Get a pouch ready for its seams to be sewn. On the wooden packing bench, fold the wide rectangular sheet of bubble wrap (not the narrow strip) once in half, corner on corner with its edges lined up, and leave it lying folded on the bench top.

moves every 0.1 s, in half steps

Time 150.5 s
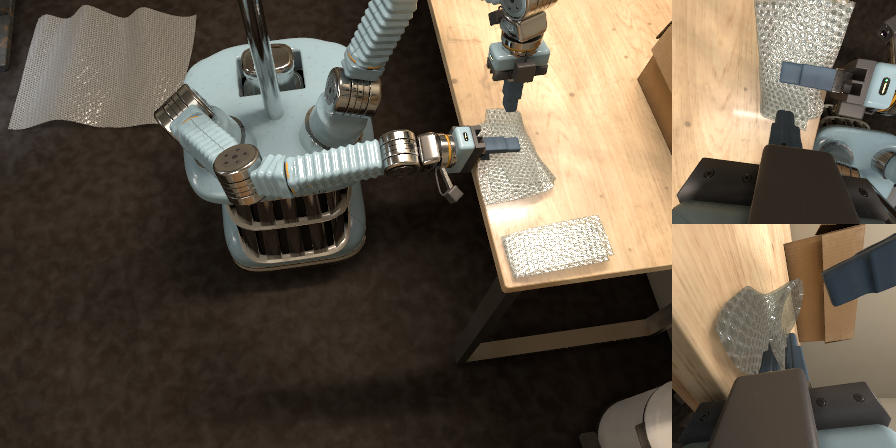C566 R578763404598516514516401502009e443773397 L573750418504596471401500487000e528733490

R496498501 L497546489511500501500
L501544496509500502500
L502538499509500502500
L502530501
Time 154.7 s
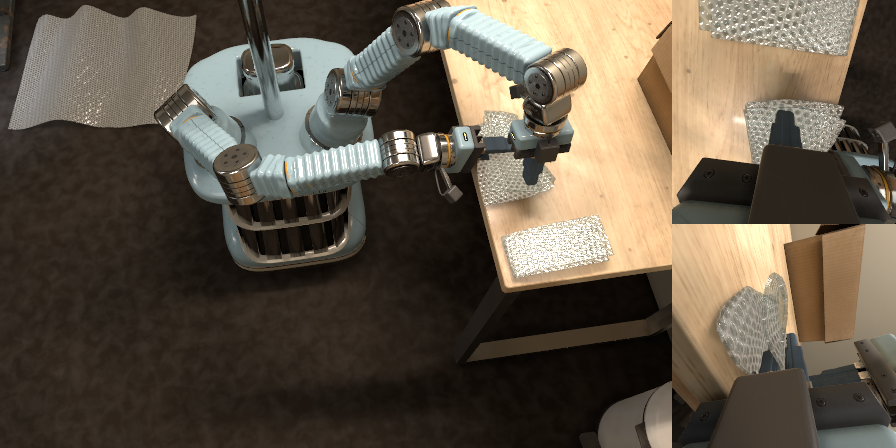C566 R578763404598516514516401502009e443773397 L580758383504596474401500487000e533736455

L506522505
L503510503
hold
hold
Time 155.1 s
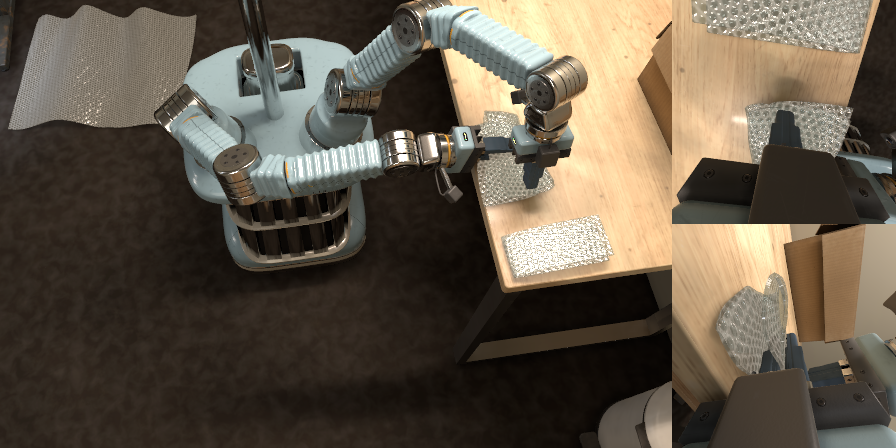C566 R578763404598516514516401502009e443773397 L582763383503597474401500487000e533736457

hold
L498478501
L497456503496500499510
L494434516493500498500
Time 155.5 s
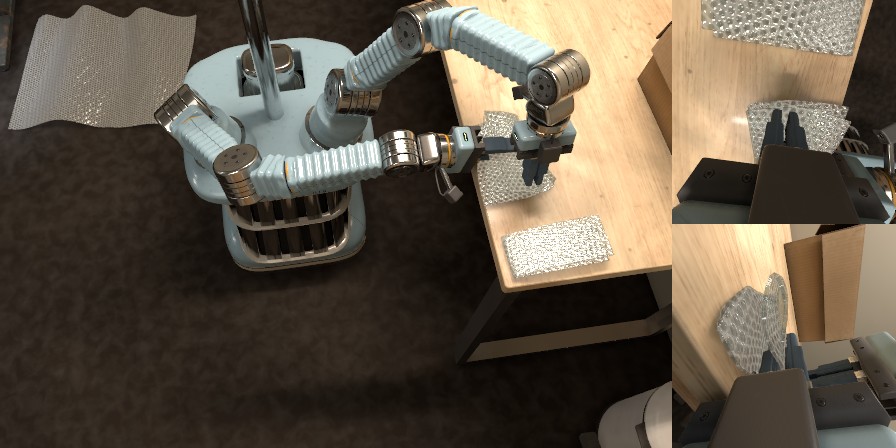C566 R578763404598516514516401502009e443773397 L582758384503596473401500486010e533736455

L493422531489500497520
L488424552487500498500
L485438569485500498521
L481458583485500498500
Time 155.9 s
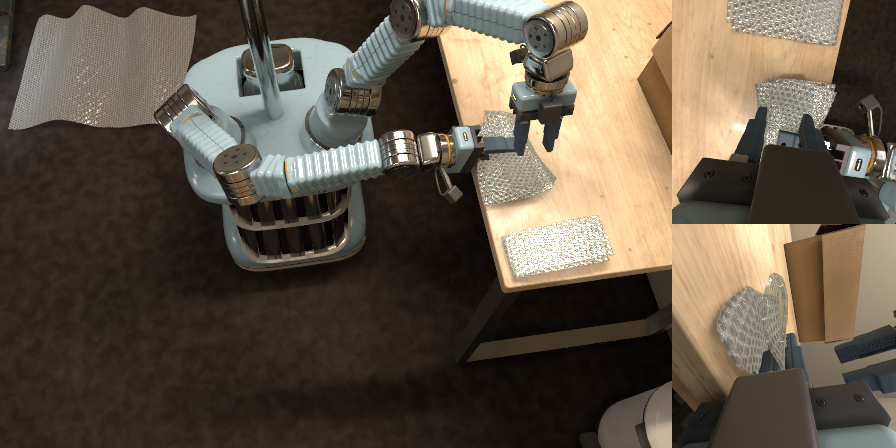C566 R578763404598516514516401502009e443773397 L580745394505593464401500486045e532734463

L479472590485500498520
L475484591485500498500
R498496501 L473492592487500498518
R498486501 L471500592485500498500
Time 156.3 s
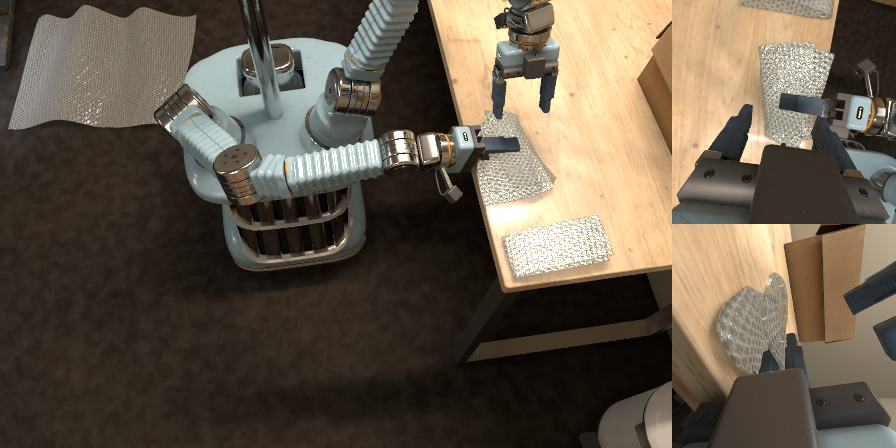C566 R578763404598516514516401502009e443773397 L575743412507589455401500486077e529733487

R498476501 L471508590485500498514e480526623
R499468502 L471522584480500497500
R500466500 L472536575479500498504
R500466500498500499500 L477538557480500497500
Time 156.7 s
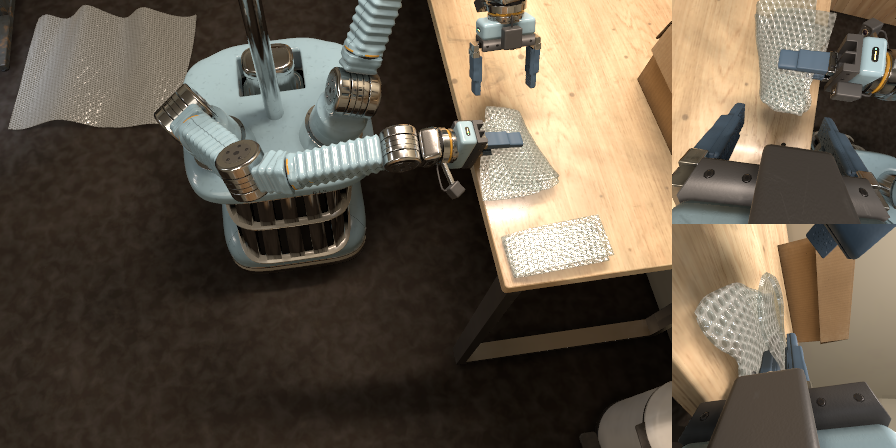C566 R578757404598516514516401502009e444772399 L570748427508582443401500486094e524740512

R500468500 L482532539485500498500
R498478501 L489518520
hold
R498496501
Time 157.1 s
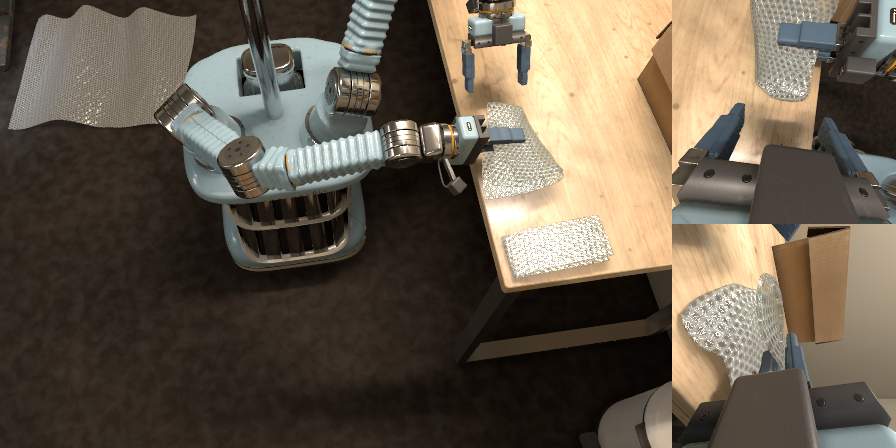C566 R578754404598516514516401503009e445772400 L569752431509579439401500486094e521745522

hold
hold
hold
R487480500502500499500 L498492509504502501500
R476464497508502500500 L499488517509502502500
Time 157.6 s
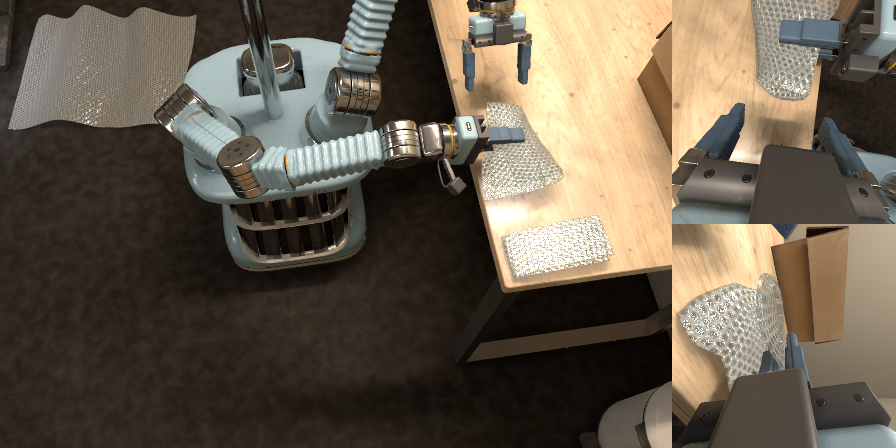C566 R577752403598515514515401502009e445771400 L569751432508580441401500487094e521745521

R458440494519502501500 L499482525515500502500
R447428491531504499500 L501480531521500502500
R443428490546506499500 L502478533524500503500
R447440491559506501500 L503480532524500503500
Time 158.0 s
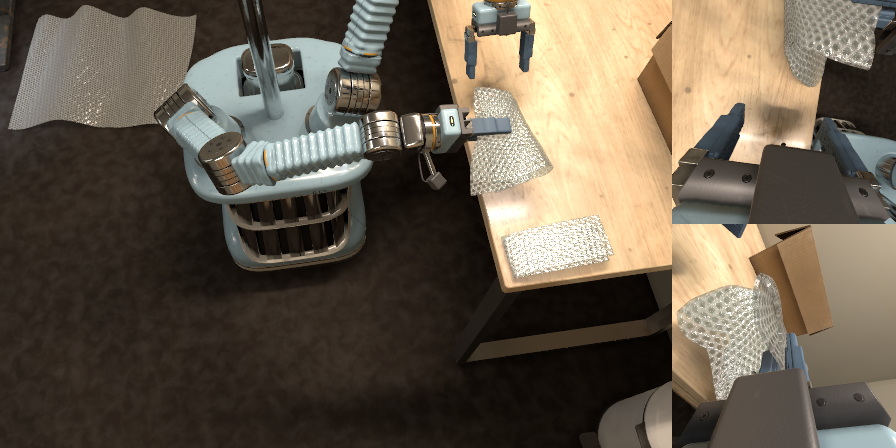C566 R569742402598513513515403483009e438765399 L569748436506587450401500487094e521741516

R458456492566506503500 L502482529520500503500
R467466493570506504500 L500486521515500502500
R475476495570506504500 L499492511
R482484495569506507500
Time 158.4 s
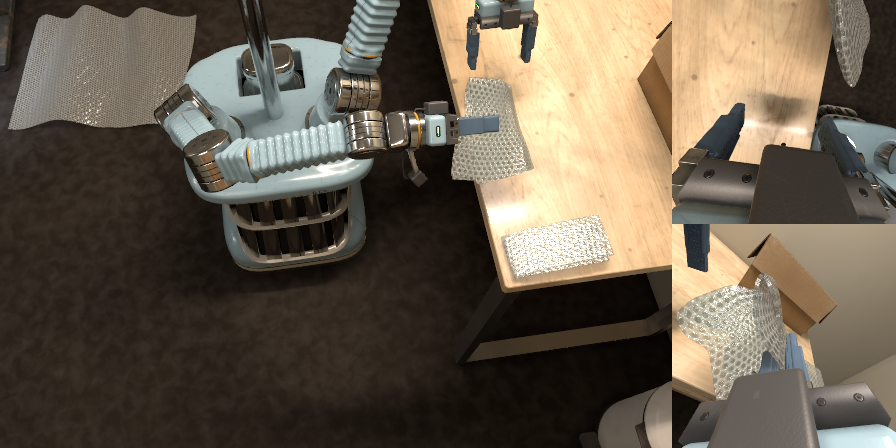C566 R562735400599509514516421441009e431761398 L570746440505591460401500487094e522739512

R486490496569506508500
R489492499569506508500 L499496502
R491494498567506509500
R494496500569506508500
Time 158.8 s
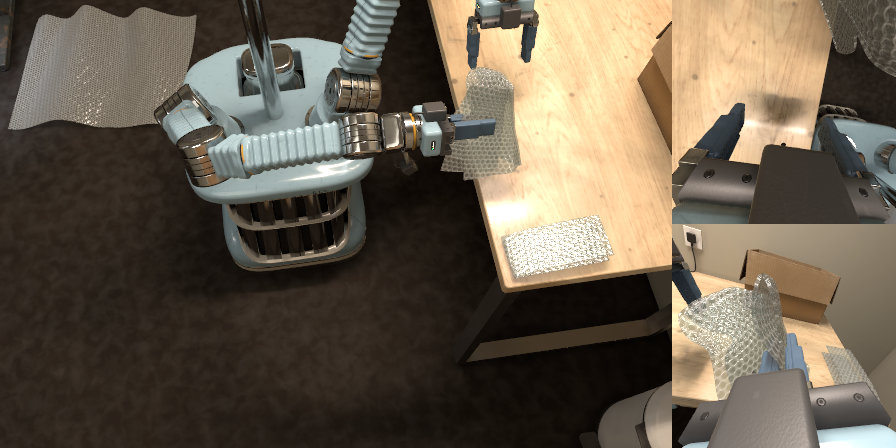C566 R560734399599508514516463408009e428758400 L570746441505591460401500487094e522739511

R496496501569506508500
R496500501567504509500
R498502501567504509500e499498502
R498502501569506508500
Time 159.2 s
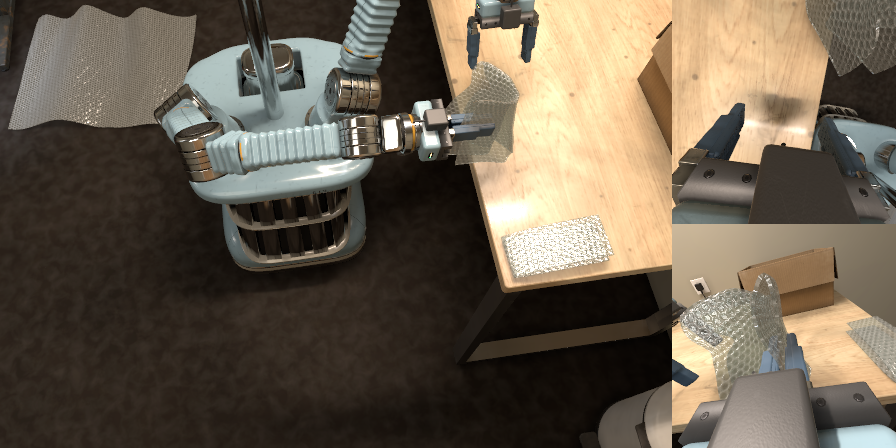C566 R560734399599508514514503401009e427756401 L570746441505591460401500487094e522739511

R501506502570506510500
R503510503568506511500
R507518502566506512500
R509520503568506511500
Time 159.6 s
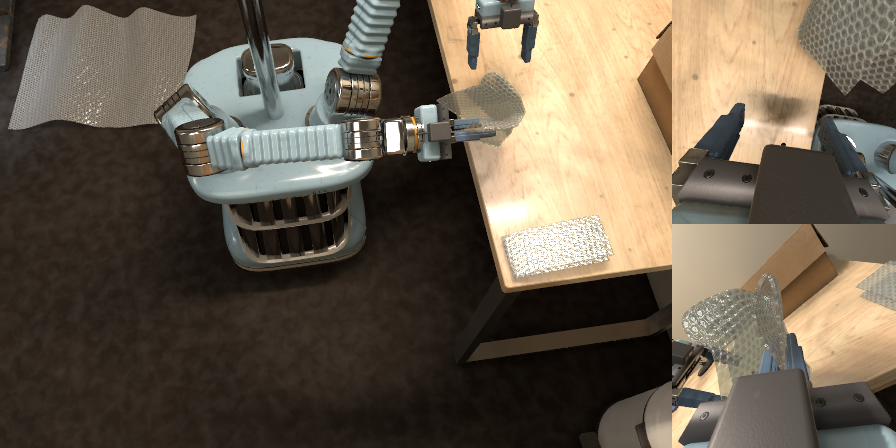C566 R561738399599509513507554416009e427755402 L570746441505591460401500487094e522739511

R511522503569506513500
R514528504567506513500
R518534505565508516500
R525540505566510518500
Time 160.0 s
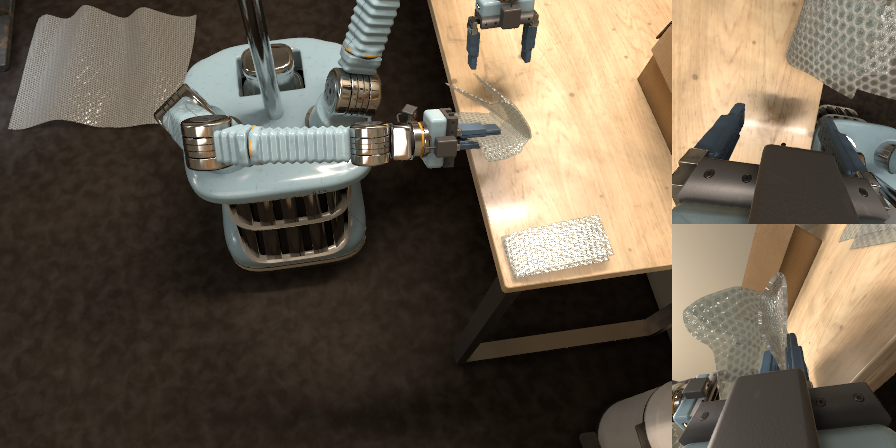C566 R565744399598512513496586449009e429754405 L570746441505591460401500487094e522739511

R533548507565510522500
R542558506563510523500
R544562508552510522500
R542558506539510520500
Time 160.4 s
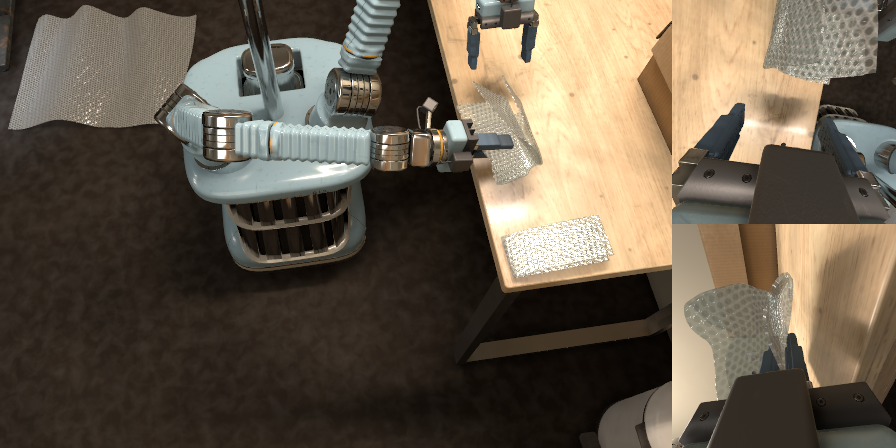C566 R573756400597522513480597486009e438755409 L570746441505591460401500487094e522739511

R531548507524506516500
R520538504512504513500
R509524503
R502514501
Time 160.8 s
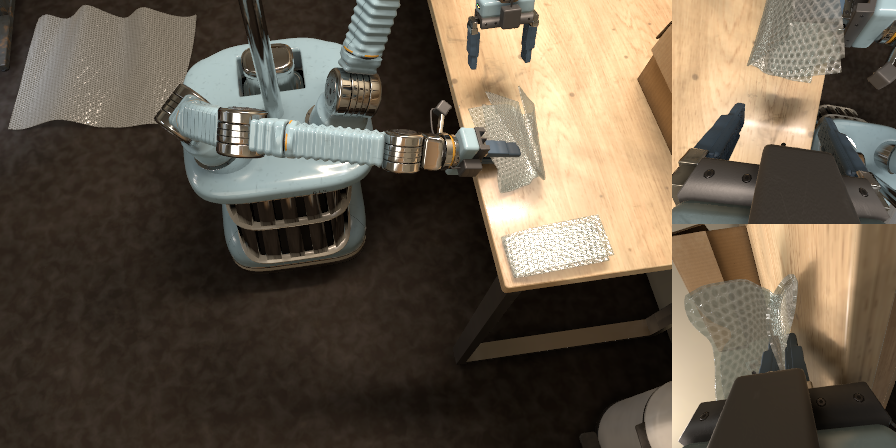C566 R577763401595528513473596495009e444757412 L570746441505591460401500487094e522739511

R501506502500500500500
hold
hold
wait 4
L514494498502500499485
